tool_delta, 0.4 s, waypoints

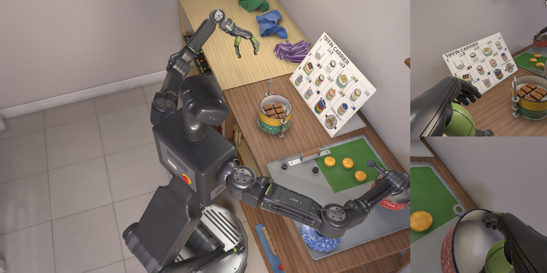R 683 1376 757, -2 100 0, 78 2 62, 96, tips 12 -9 122, 21 117 117, 4 113 120, -12 117 115, -27 111 97. L 156 1217 1406, 19 89 -42, -98 18 -6, 60, tips 15 -9 125, 21 -85 125, 4 -84 125, -12 -85 122, -27 -87 109. Base. Camera 2286, -3 80 60, 100 4 0

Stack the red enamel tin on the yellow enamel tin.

R589466473500500501500t504486494i500500500m500505498r500502499l498504497 L500500500t500500500i500500500m500500500r500500500l500500500 B500500500
